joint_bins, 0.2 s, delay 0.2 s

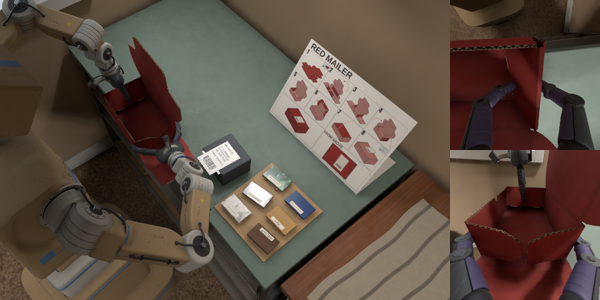R joints 41 36 -59 95 -30 13 132, 418 -19 799, 20 95 -24, 98 -21 0, 126, tips 0 -86 138, 0 85 139. L joints 106 22 -108 95 -71 3 60, 455 180 807, 15 -4 -99, 22 98 -1, 34, tips 0 28 145, 0 -23 145. Torso joints 387. Base. Camera -8 -754 1985, 39 37 -84, 69 -73 0

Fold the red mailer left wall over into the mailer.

128 128 128 128 128 128 128 255 128 144 132 128 101 132 125 129 126 127 131 126 126 23 128 124 128 128 131 127 128 128 128 128
